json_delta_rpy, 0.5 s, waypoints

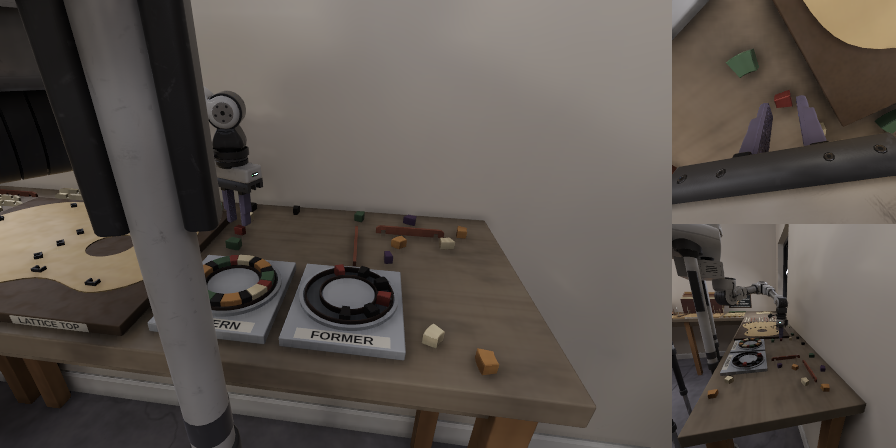R 550 -150 899, 0 -1 -100, 59 81 -1, 30. Base. Camera -157 -253 1220, 89 -14 -44, -14 -99 2

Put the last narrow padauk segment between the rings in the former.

{"arm": {"position": {"x": -0.3, "y": -1.0, "z": -16.6}, "rotation": {"roll": 0.1, "pitch": -0.3, "yaw": 0.7}, "grip": 0.00}, "base": {"forward": -0.1, "left": 0.0, "turn_left": 0.0}}
